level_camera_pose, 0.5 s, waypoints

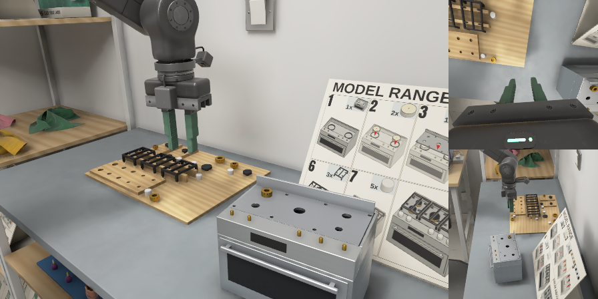R -87 223 615, 1 100 0, 89 -1 -46, 32. Base. Camera 393, -1 36 93, 100 4 0
R478556404501600500589499454032 B500500500

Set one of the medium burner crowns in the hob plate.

R459570421500600500592500460032
